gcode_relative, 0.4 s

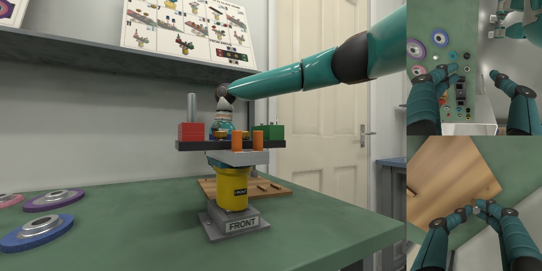R 600 -220 59, 6 7 -100, 64 76 9, 4, tips 0 -11 145, 12 10 147, -12 11 147. L 317 207 235, 1 -1 -100, -100 3 -1, 56, tips 0 37 146, 12 -36 147, -12 -36 147. Base. Head -18 0. Camera 185 -28 159, 95 -31 0, -31 -95 0

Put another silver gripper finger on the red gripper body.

T1 G91 G1 X-30.5 Y11.6 Z19.5 A0.2 B-0.1 C1.0 S0.0
T1 M100 (thumb) 0.0 0.9 -0.6
T1 M100 (index) 0.0 -1.0 0.1
T1 M100 (middle) 0.0 -1.0 -0.3
T2 G91 G1 X0.0 Y0.0 Z0.0 A0.0 B0.0 C0.0 S56.4
